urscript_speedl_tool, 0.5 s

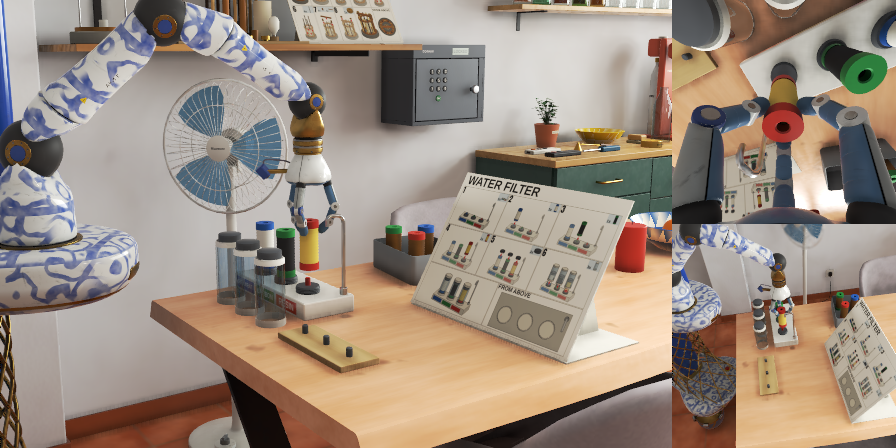R -57 347 1657, 0 100 -1, 35 1 94, 33, tips 0 -25 146, 21 12 146, -21 12 146. Base. Camera 519, 0 20 98, 100 0 0

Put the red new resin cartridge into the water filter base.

speedl(in_tool([0.001, 0.000, 0.005, 0.00, 0.00, 0.00]), a=5)
rq_move(222)
set_thumb([0.000, 0.000, 0.000])
set_index([-0.003, -0.001, -0.002])
set_middle([0.000, 0.000, 0.000])
set_base([0.000, 0.000, 0.000])
